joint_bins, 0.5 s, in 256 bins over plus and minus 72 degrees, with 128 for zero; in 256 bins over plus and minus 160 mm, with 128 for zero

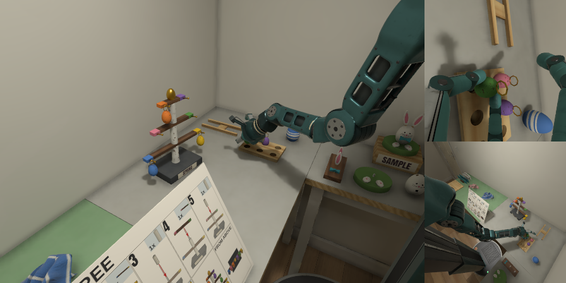R joints 24 8 72 31 -44 51, 535 -213 68, 54 -58 -61, -42 -81 40, 64, tips 0 -24 153, 62 36 153, -21 12 152. Torso joints 780. Base. Camera 52 612 617, 54 -66 -53, -77 -64 1

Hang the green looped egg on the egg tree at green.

131 127 138 137 107 110 85 128 128 128 128 128 128 128 128 128 128 128 128 128
